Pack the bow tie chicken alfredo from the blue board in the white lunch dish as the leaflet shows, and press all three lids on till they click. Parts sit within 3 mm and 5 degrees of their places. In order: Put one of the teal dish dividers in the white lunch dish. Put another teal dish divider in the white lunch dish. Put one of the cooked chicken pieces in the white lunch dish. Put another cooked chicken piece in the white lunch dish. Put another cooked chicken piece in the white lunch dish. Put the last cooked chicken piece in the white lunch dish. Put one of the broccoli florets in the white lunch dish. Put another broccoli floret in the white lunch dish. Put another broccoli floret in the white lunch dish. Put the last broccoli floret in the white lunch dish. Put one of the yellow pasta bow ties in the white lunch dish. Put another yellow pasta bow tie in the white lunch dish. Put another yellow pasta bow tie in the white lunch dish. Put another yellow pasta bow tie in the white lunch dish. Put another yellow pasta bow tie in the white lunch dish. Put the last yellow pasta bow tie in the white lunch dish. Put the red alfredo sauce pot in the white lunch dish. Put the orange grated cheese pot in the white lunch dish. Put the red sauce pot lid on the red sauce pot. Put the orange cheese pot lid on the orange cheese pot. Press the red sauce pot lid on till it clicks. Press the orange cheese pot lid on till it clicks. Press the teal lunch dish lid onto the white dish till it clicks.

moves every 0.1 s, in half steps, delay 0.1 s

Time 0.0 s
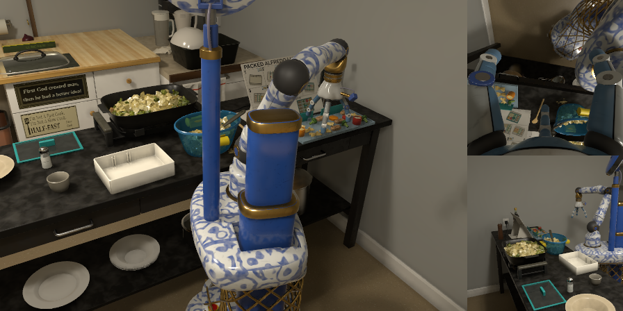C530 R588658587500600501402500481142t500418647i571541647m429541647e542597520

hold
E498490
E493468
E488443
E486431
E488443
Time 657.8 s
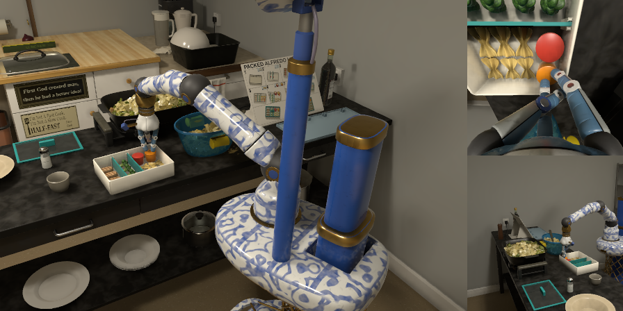C530 R424700609498600501493498600028t500534630i512514654m488508655e476617548

R530462524497502498500i500499500m500498499
R530476524498500496500m500497499
R521492518i500498501m494501501
R510498510
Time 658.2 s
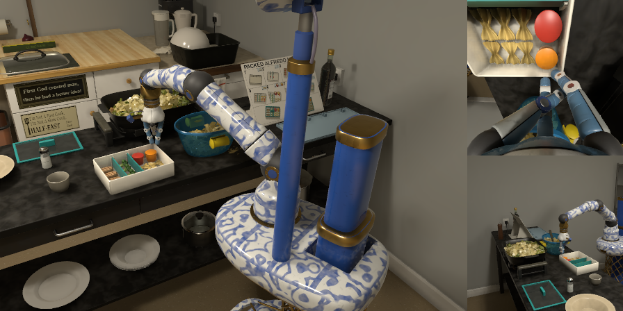C530 R430695614500600500494500600024t500534630i513513655m492504654e479616551

R505500504
R502500501
hold
Rm494503501
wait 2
R485494467494504491500
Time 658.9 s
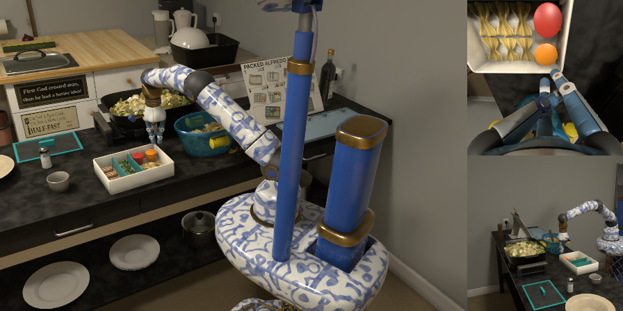C530 R430695614500600500494500600026t500534630i512512656m490505654e479616551

R467490434490510483500
R455488413486514475500
R455486405481516469500
R465486395479516468500
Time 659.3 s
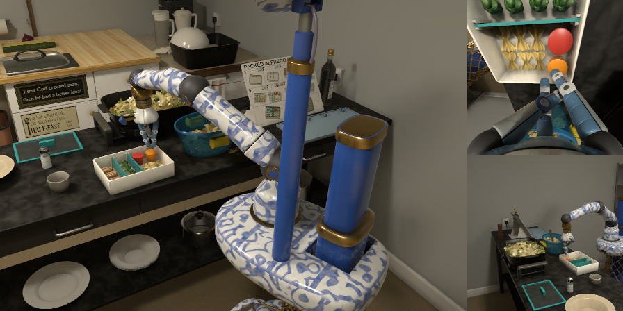C530 R423692598516598490503510599026t500534630i512512656m490505654e472624548

R472488396480516470500
R470490422484512478500
R475496462489506487500
R490500490
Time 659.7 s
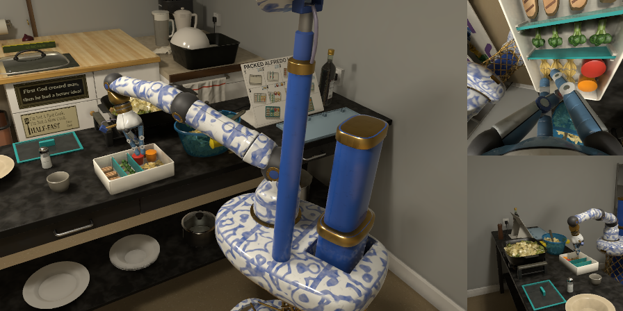C530 R417690582529593479513517598026t500534630i512512656m490505654e467641551

hold
hold
hold
hold
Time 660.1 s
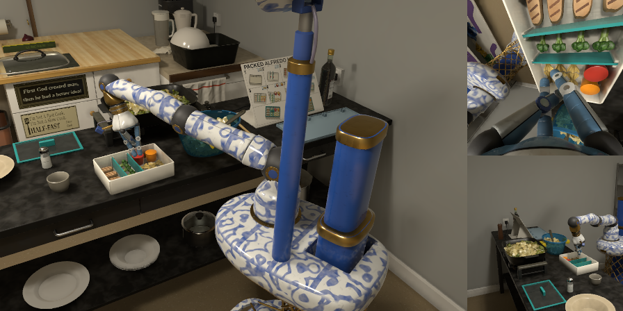C530 R417690581530593478514519597026t500534630i512512656m490505654e467645553

hold
hold
R502502501e499488494
Re499488494
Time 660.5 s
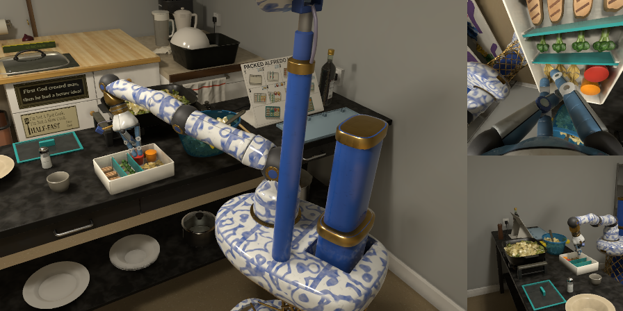C530 R417690581530593478514519597026t500534630i512512656m490505654e467644553

hold
hold
R509498487501502498500
R516496477500502497500
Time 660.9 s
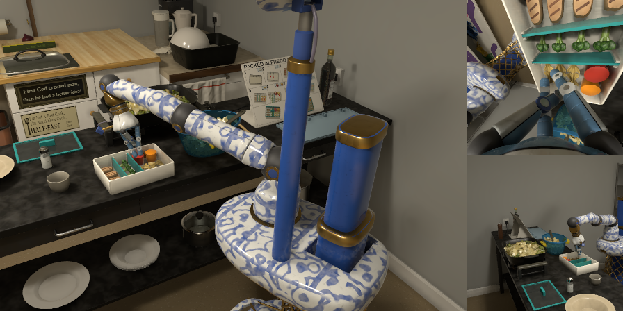C530 R418691581531592477515519597026t500534630i512512656m490505654e467639550

R501494486
R485498504
R488502506
hold
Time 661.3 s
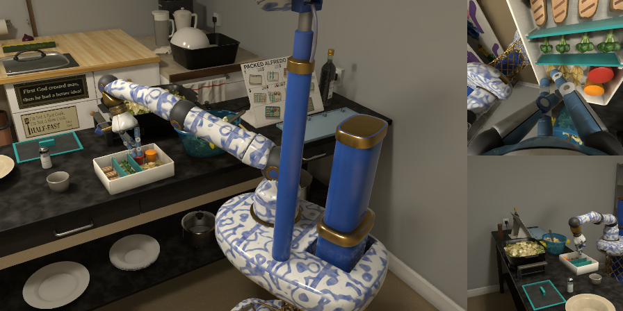C530 R417690579531592477515519597026t500534630i512512656m490505654e466641551

hold
hold
Rt500494504i510501501m492505502
Rt500494502
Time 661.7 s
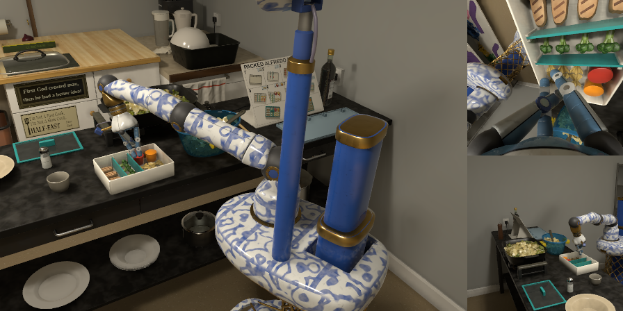C530 R417690579531592477515519597026t500533631i514512656m489505655e466642551

Rt500494502i510502501m492505502
Rt500493501i509504500m492505502
Rt500493500i509505500m492505501
Rt500493499i510505500m492505501
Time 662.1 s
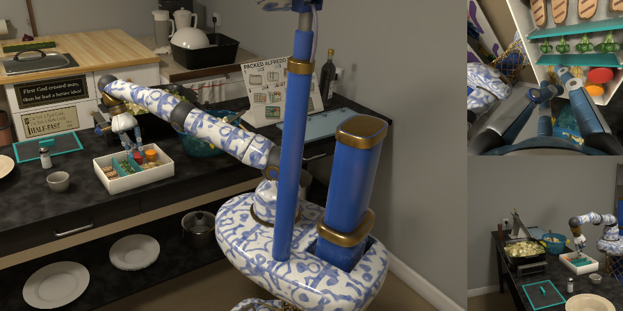C530 R417690579531592477515519597034t500524632i525515656m481510657e466642551

Rt500498493i513507500m492505501
Rt500503489i513507499m490506501
Rt500504488i513508499m490506500
Rt500503493i514508498m491506500
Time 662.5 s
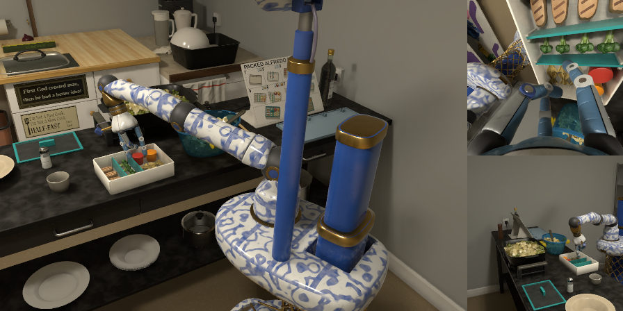C530 R417690579531592477515519597053t500524622i540523656m471516658e466642551

Rt500502495i515508497m489507499
Rt500501495i514508497m487508499
Ri514508496m486508498
Rt500501495i514508495m485509498
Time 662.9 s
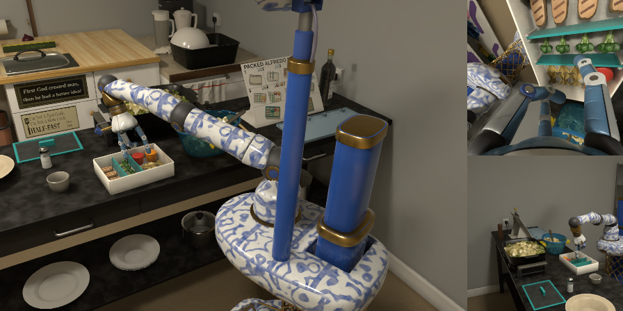C530 R417690579531592477515519597078t500526615i557533653m457525657e466642551

Rt500501495i513508495m485508497
Rt500501494i510506495m486508496
Rt500501494m488507496
Rt500501494m487507495
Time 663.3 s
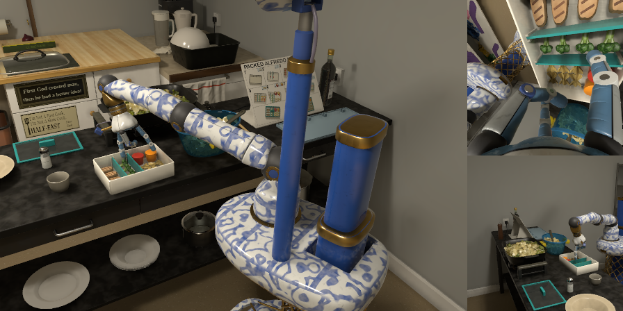C530 R417690579531592477515519597102t500528608i570540647m441534653e466642551

Rt500501495m487508494
Rm488507494
Rt500500498m488507493
Rt500499496m488507492
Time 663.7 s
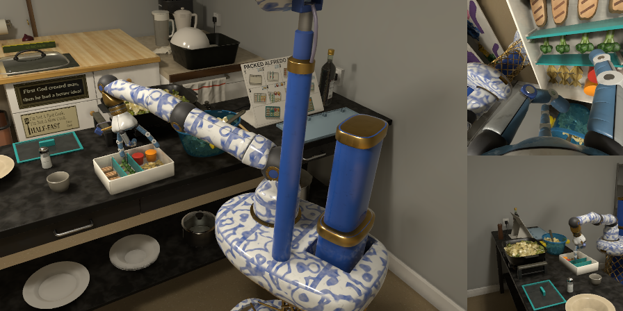C530 R417690579531592477515519597114t500529603i571541646m426543646e466642551

R500500500m488507492
R497516500t500499497m488507490e498534516
R493532503m491505492e499550519
R495526504e498536513
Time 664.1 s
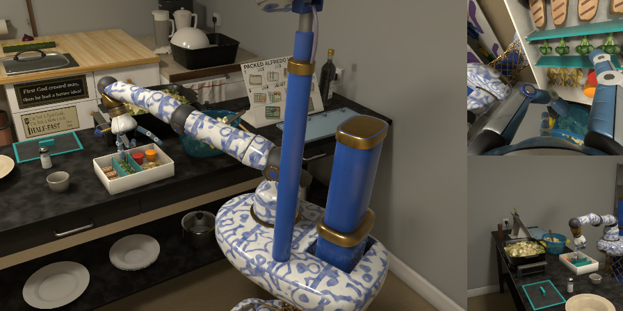C530 R416693579531592477515519597124t500527599i571541646m413550636e466647553

Re499506504
hold
Rt500500501
Rt500501502
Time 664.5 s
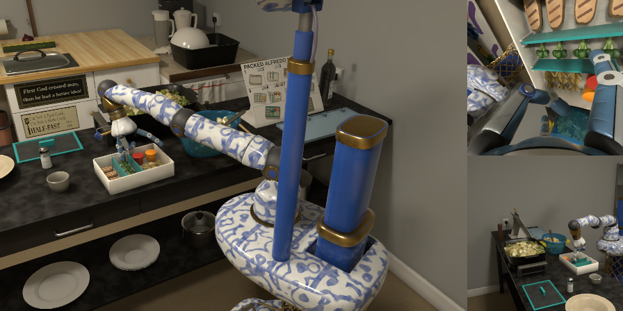C530 R416694579531592477515519597126t500528599i571541646m410552633e466648553

Rt500501504
hold
R505494494e504446488
R515486483e511392471
R522480474500500500500e517390463
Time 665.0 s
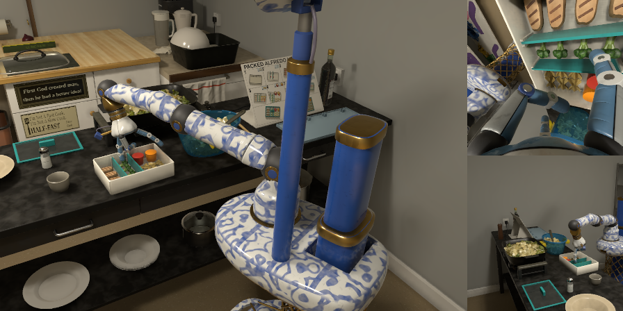C530 R418693577531592477515519597127t500529603i571541646m410552633e467638551

R524478470e516410465
R524484453t500500501
R528486434498500499500t500500502
R524492436t500500503
